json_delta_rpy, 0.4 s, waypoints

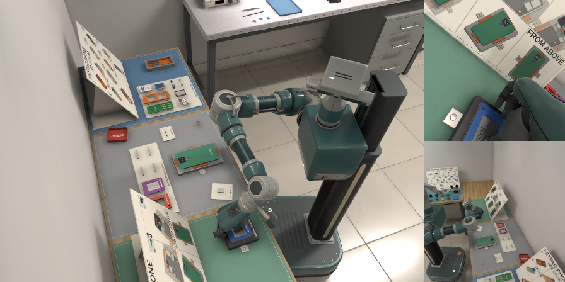R 381 276 19, 0 1 -100, 95 32 0, 15, tips 17 26 107, 17 68 108, 6 43 73, -10 40 63, -22 40 56. Base. Camera 463 798 1094, -2 -65 -76, -100 3 1

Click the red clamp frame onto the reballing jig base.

{"arm": {"position": {"x": -0.1, "y": 0.2, "z": 1.7}, "thumb": {"thumb_x": 0.0, "thumb_y": 0.3, "thumb_z": 0.8}, "index": {"index_x": -0.1, "index_y": -0.4, "index_z": -0.2}, "middle": {"middle_x": 0.0, "middle_y": 0.1, "middle_z": 0.4}, "ring": {"ring_x": 0.0, "ring_y": 0.1, "ring_z": 3.1}, "little": {"little_x": 0.8, "little_y": -0.8, "little_z": 4.1}}, "base": {"forward": 0.0, "left": -0.2, "turn_left": 0.0}}
